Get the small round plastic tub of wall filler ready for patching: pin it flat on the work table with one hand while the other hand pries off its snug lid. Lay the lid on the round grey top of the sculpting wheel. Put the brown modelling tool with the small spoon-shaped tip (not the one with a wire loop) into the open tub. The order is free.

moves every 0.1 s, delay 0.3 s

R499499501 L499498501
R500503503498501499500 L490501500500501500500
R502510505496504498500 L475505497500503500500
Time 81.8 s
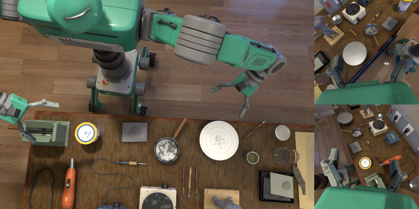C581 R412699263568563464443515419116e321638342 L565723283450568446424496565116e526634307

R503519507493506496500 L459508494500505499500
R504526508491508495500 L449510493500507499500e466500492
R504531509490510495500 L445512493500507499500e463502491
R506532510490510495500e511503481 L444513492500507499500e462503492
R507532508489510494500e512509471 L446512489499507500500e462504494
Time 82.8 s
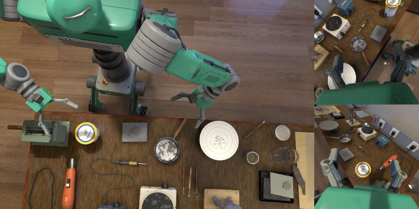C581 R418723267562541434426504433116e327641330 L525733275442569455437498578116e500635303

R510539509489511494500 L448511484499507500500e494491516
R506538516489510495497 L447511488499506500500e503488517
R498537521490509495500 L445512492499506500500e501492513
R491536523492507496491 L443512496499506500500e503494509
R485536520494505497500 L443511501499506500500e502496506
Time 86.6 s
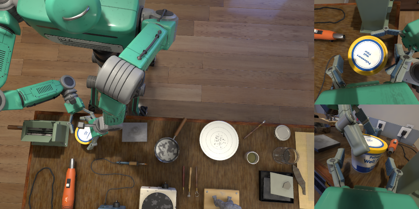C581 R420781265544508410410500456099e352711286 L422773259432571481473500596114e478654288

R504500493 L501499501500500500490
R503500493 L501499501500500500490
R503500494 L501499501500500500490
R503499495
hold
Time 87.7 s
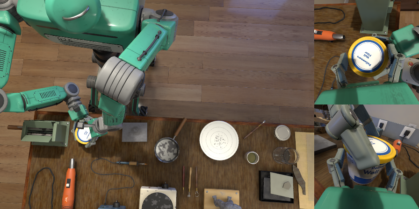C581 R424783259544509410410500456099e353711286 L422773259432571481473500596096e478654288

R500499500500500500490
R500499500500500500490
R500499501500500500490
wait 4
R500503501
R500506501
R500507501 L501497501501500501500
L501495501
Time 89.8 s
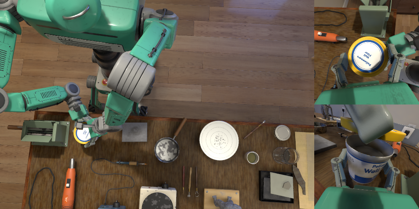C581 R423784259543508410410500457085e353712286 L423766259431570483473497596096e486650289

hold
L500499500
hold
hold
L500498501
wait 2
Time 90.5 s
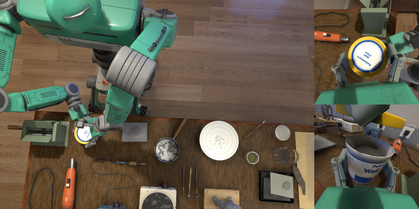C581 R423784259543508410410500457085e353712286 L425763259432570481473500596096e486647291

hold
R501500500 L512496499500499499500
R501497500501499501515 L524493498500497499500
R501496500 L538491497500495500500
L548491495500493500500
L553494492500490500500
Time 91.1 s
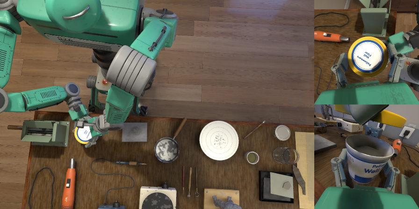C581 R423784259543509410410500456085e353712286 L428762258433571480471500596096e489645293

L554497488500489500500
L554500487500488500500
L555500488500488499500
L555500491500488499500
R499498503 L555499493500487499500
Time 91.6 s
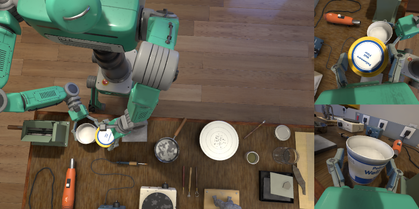C581 R424783258544509411410500456100e353711286 L451760254436571471458500591096e502641294

R495498510 L555500496500487500500
R490497518e498502501 L555499497499487500500
R485496528e496503501 L555500499500488499500
R482495536e494504501 L555499500500488499500
R481495539e493507501 L556499501500487499500
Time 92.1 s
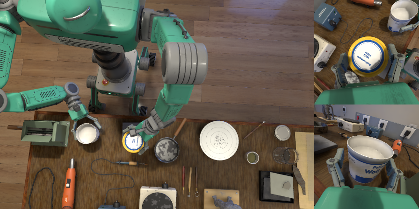C581 R423783261544509411410500456100e352711286 L483760249444571456438500578096e522640296

R482494536e486513503 L555499502500487499500
R485495528e477517505 L555500502500487500500
R489495519e476517507 L555499502499488500500
R494496510 L556499502500488499500
L556499502500487499500
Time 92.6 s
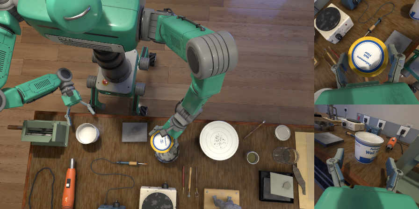C581 R414781279544510411410500456100e346716287 L512761249456571445422500562096e539641303

L556500502500487499500
L556500502500487500500e517506509
L555503502500488499500e514509502
L554508501500488499500e507513489
L549517500500489499500e509520482
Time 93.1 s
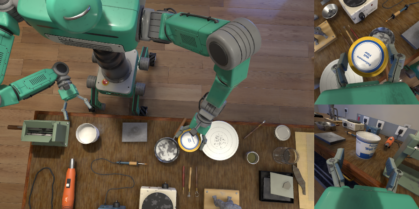C581 R412780282544509411410500456100e342718288 L542762250469571436410500543096e551643310

L542524499500491499500e517526483
L532524500499493500500e521526489
L521520501499495500500
L510515501
L503511500500499499500
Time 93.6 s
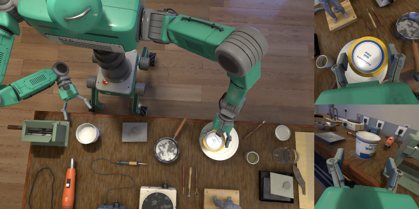C581 R412780282544509411410500456100e342718288 L566769249481571432404500527096e556650305

L500505501
hold
hold
hold
hold
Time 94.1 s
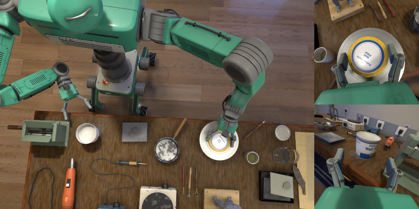C581 R412780282544509411410500456100e342718288 L572777249484571431403500523096e562657303

hold
R499499501 L498498501
L497497501
hold
R499499502
hold
R499499501
L500498501500500500520
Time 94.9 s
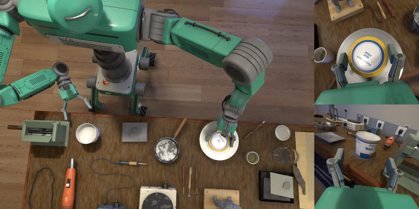C581 R412780282544509411410500456100e342718288 L572777249484571431403500523096e562657303

hold
hold
hold
hold
hold
L499493504
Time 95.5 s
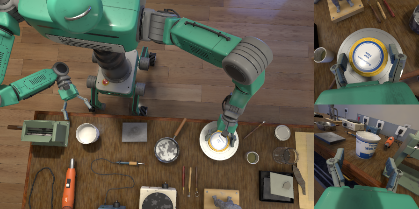C581 R412780282544509411410500456100e342718288 L572777249484571431403500523116e562657303

L500484509
L505477512502502499477
L513475513506505496500
L519480511509508494460
L522489506511511493460
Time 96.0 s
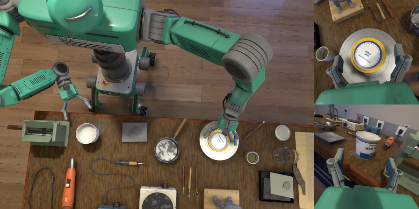C581 R412780282544509411410500456100e342718288 L573772252484571432403501524116e560652305

L523497503513512492460
L523500501513511492460
L522499501512511492460
L522499502512512492460
L522499502512512492473e483519471
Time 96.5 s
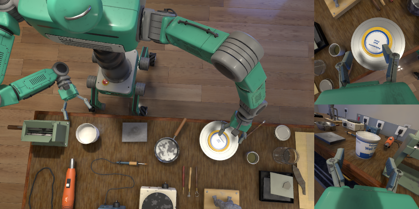C581 R412780282544509411410500456100e342718288 L584768255483585451409506542076e550650300

L522499502512511492500
L522499501512511492500
L523499502512511492500
L523500502512512492500
L523502501512512492500
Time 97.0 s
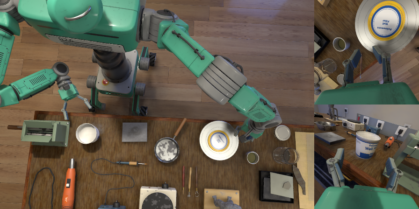C581 R412780282544509411410500456100e342718288 L595768255487595472420507560034e543656289

L521508501512511492500
L519517502510509493500
L514522502507506495500
L507522502503503497500
L500516501
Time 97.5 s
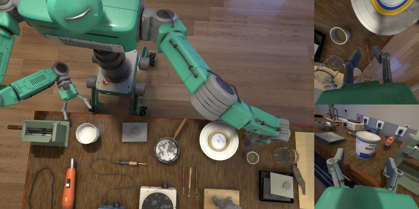C581 R412780282544509411410500456100e342718288 L607771255497600495435502576034e541668280

hold
L499499501
hold
hold
L499508502
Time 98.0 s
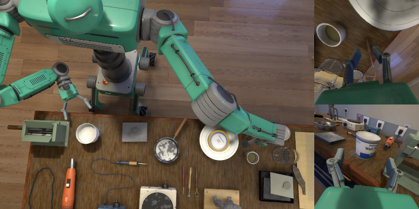C581 R412780282544509411410500456100e342718288 L610780255501600500438500579034e543677276

L498519503
L498524503500500501500
L499522503e506521495
L499518502e505518496
L499513502
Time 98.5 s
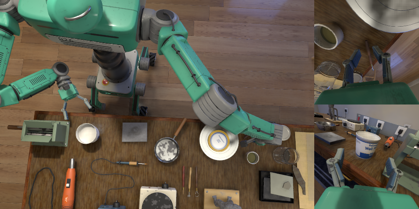C581 R412780282544509411410500456100e342718288 L610787256500600500438500579034e545680276

L499506501
hold
L499501501500499500490
L499501501500499500490
L499501502500500500490
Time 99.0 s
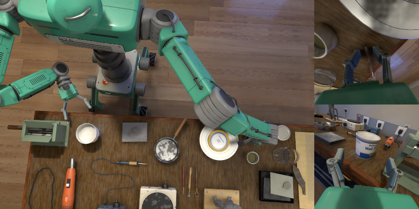C581 R412780282544509411410500456100e342718288 L610793256500600500438500579034e546685275

hold
L500501501500500500490
L499501501500500500490
L499501501500500500490
L499500502500500500492
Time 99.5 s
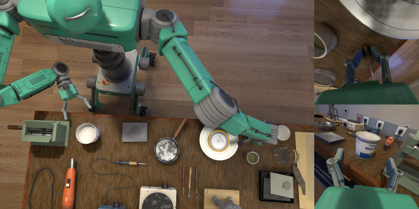C581 R412780282544509411410500456100e342718288 L610793256500600500438500578023e546685275

L499500502500500500493
L499500502500500500495
L499500502500500500495
L499500502500500500495
hold
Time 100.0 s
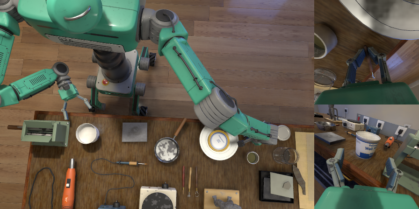C581 R412780282544509411410500456100e342718288 L610793256500600500438500578009e546685275

hold
L499489497
L499476492
L498460486
L495452484
L484452483499501502500
L471458484497502504500e478477501
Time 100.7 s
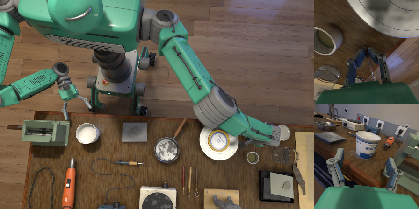C581 R412780282544509411410500456100e342718288 L610785253500600500438500578009e543681275

L458468488496503505500
L449477491496503506500
L445483493496503506500
L445484493496503507500
L445485493496504507500
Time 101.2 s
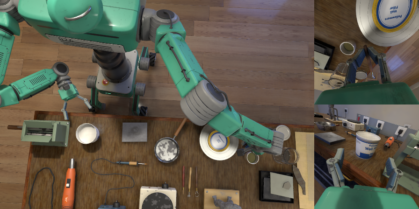C581 R412780282544509411410500456100e342718288 L596767245495600496440500580009e534669276

L445486493496504507500e475483508
L444486494496504507500e474484508
L443487495496504507500e476485509
L443488495496504507500e478485511
L444489496496503507500e480487511
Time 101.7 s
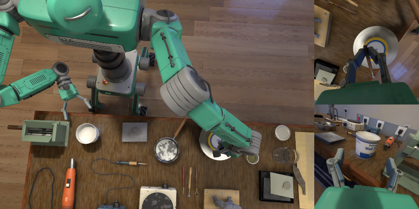C581 R412780282544509411410500456100e342718288 L567760241483598489445500584009e519656281

L444490498496503508500e481487511
L443491500496504508500e482488512
L443492501496504507500e482489512
L443492502496504507500e483490512
L443492503496504507500e484491511
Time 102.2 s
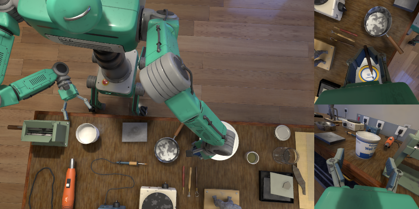C581 R412780282544509411410500456100e342718288 L535755239469594483452500587009e504645289

L443493504497503508500e485492511
L444493503497503508500e486493511
L443492503496504507500e486494511
L443492504496504507500e486495510
L443491505497504508500e486496509
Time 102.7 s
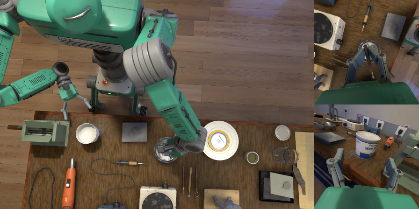C581 R412780282544509411410500456100e342718288 L508752240458588480456500590009e497641295

L443492506497503508500e487497508
L444492507497503508500e487497509
L444492509497504508500e487498508
L444492509497504508500e498497506
L444492510497504508500e506496503
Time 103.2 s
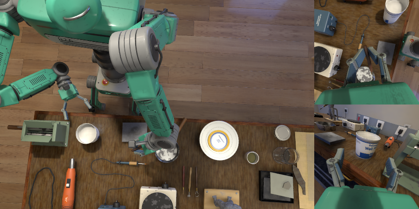C581 R412780282544509411410500456100e342718288 L478749242446581478462500593009e489637302

L445492512497504508500
L445492512497503508500
L445493512497503508500e502502496
L445493512498504508500e501504493
L446493511498504508500e494506493
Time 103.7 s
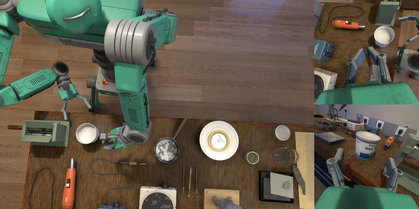C581 R412780282544509411410500456100e342718288 L446745248433571478469500595009e485635307

L446494511498504508500e496508489
L448494511498503507500e495509489
L458494509498502506500e491508493
L470495507498502505500e494508493
L485497504e500506492
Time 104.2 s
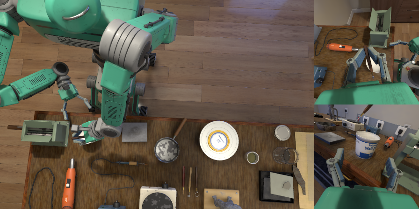C581 R412780282544509411410500456100e342718288 L420743254424562481475499597009e484637305

hold
L501498500
hold
hold
hold
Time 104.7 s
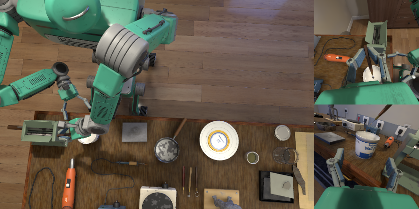C581 R412780282544509411410500456100e342718288 L409742256420557481477500597009e482639303

L502499501
L503499501
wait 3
L502509501
L503519502
L504529502e499520477
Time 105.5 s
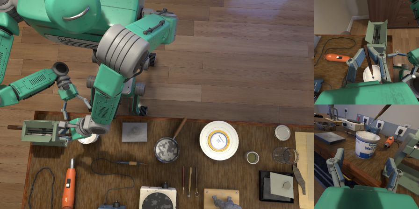C581 R412780282544509411410500456100e342718288 L410742256420557481477500597009e482639302

L505532502e501523473
L505533503
L505530503
L503524503e498521482
L502518502e507518481
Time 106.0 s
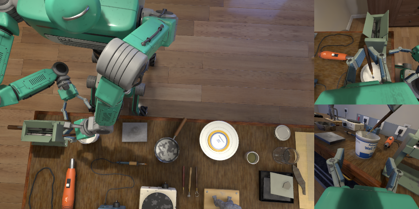C581 R412780282544509411410500456100e342718288 L411755256420557481477500597009e480648293

L501514501e506515485
L501511501e500512490
L501506501e498508495
Le499504498
hold
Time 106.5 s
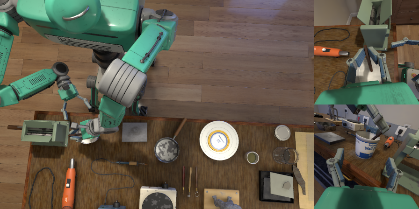C581 R412780282544509411410500456100e342718288 L412766257420557481477500597009e480655286

hold
L500498501500500500516
hold
hold
hold
hold
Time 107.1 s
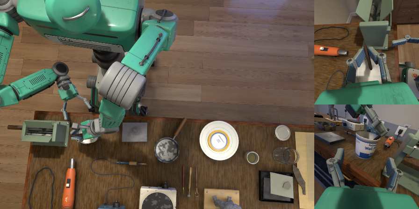C581 R412780282544509411410500456100e342718288 L412767257420557481477500597009e479657286

hold
L502498501
L508494502
L515489504500500500515
L522483506
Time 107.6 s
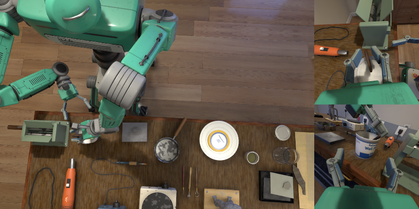C581 R412780282544509411410500456100e342718288 L412767257420557481477500597025e479657286

L527480508500500500540
L530478508500500500540
L530478508500501500540
L524482507500501500538
L517487505
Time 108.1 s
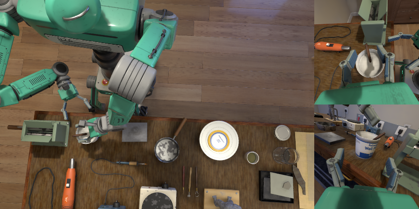C581 R412780282544509411410500456100e342718288 L424759259420558481477500597078e489648289

L509493503
hold
hold
hold
L500498501
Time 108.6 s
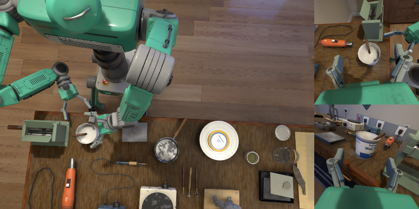C581 R412780282544509411410500456100e342718288 L432754261420558482478500597116e498643292

hold
hold
hold
hold
hold
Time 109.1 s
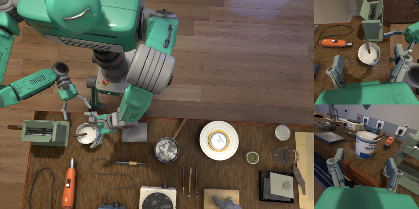C581 R412780282544509411410500456100e342718288 L432754261420558482478500597116e498643292

hold
hold
hold
hold
hold
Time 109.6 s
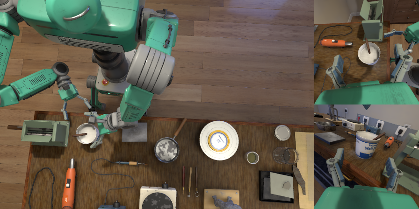C581 R412780282544509411410500456100e342718288 L432754261420558482478500597116e498643292

done
